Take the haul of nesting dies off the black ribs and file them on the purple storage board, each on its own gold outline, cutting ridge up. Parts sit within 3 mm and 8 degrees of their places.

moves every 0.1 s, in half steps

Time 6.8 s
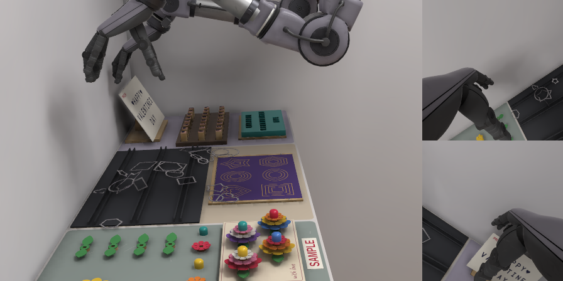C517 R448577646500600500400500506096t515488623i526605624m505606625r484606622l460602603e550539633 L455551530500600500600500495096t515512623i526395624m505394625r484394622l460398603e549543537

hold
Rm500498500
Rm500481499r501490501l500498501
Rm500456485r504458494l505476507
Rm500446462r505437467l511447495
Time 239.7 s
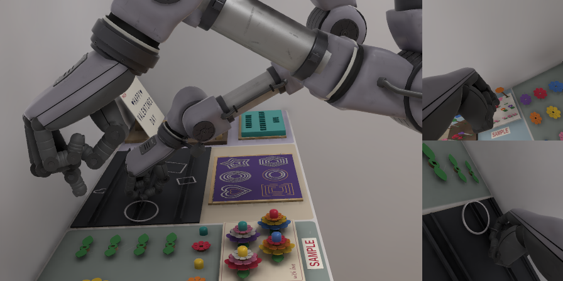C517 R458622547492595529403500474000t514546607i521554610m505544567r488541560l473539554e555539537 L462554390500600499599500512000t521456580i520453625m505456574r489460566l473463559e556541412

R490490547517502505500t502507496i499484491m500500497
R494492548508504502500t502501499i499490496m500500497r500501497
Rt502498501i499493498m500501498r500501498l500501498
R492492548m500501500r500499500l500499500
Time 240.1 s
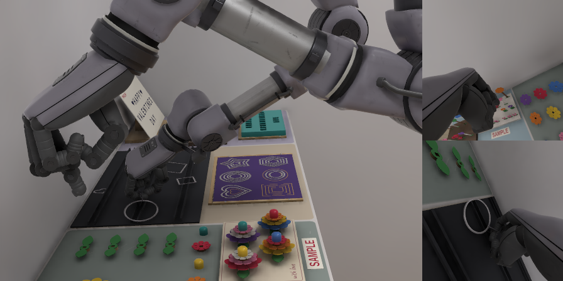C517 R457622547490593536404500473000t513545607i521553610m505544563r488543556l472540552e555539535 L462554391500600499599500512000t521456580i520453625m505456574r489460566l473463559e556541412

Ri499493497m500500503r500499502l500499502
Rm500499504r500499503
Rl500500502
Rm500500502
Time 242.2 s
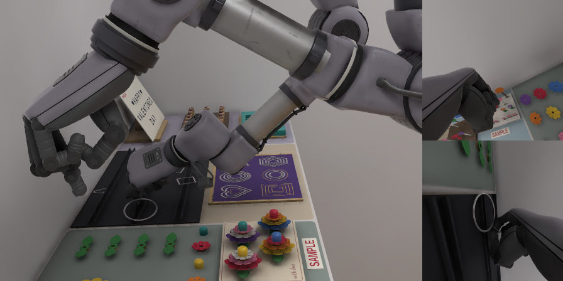C517 R457619547480571568404500472000t514544607i522554609m505544568r488542560l473538555e555539533 L462554391500600499599500512000t521456580i520453625m505456574r489460566l473463559e556541412

hold
hold
hold
R490492553494508498500t500501500
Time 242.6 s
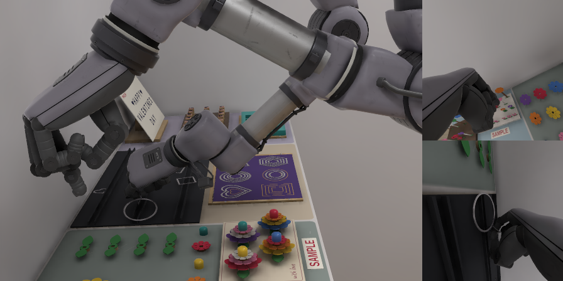C517 R457619548480571568404500472000t514544607i522554609m505544568r488542560l473538555e555539533 L462554391500600499599500512000t521456580i520453625m505456574r489460566l473463559e556541412

R490492553485508495500i499495499
R489492555476508495500
R489494555471508493500t501501500i499491498
R489494555469508491500
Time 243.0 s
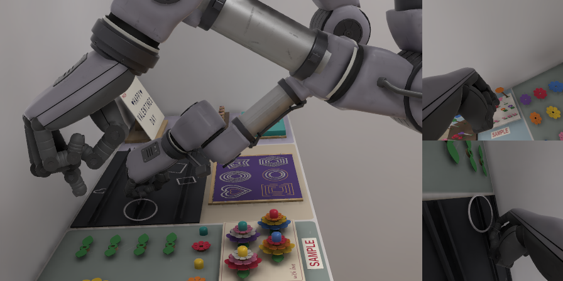C517 R457620547484583553404500472000t514544607i522554610m505544568r488542560l473538555e556539534 L462554390500600499599500512000t521456580i520453625m505456574r489460566l473463559e556541412

R489494555467508490500t501502500
R490494551465506491500t501501500i500494498
R500504500463504491500t501501499i500499498m500500501r500499501
R502506488463502491500r500499502l500500501
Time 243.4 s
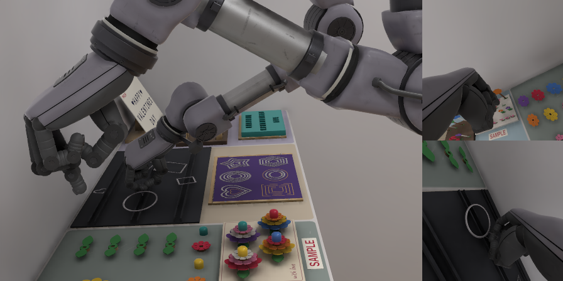C517 R456621554492595531403500475000t514543608i521551610m505544568r488541560l473538555e555538540 L462554393500600500599500512000t521456580i520453625m505456574r489460566l473463559e556541413

R498500501463502491500m500500502
R498500501463502491500m500500501
R499502498463500491500m500499500r500500499l500500499
R501502498465500491500m500500499
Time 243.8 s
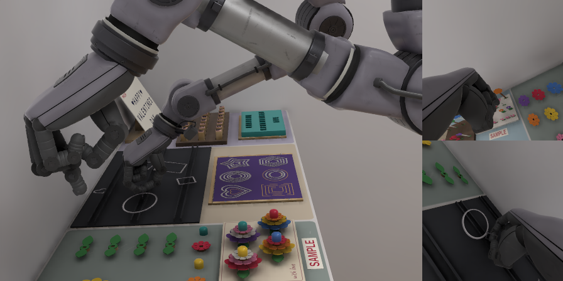C517 R456621552499600505403500475000t514543608i521552610m505544569r489541562l473538556e552537550 L462554393500600500599500512000t521456580i520453625m505456574r489460566l473463559e556541412

R500500500469500491500
R500500500477500493500
R500500500485500495500
R500500500500502500500
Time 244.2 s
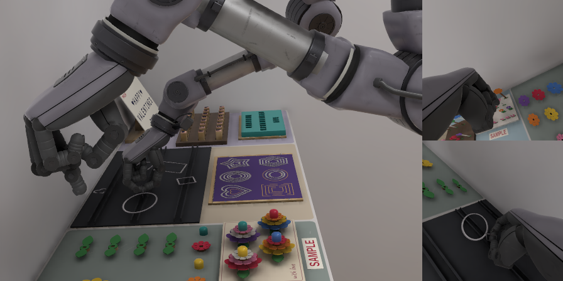C517 R456621552504599487403500475000t514543608i521552610m505544569r489541561l473538555e548535558 L462554393500600500599500512000t521456580i520453625m505456574r489460566l473463559e556541412

R500500500515502505500
R501500496527500506500
R501498498533500508500
R501498498535500509500
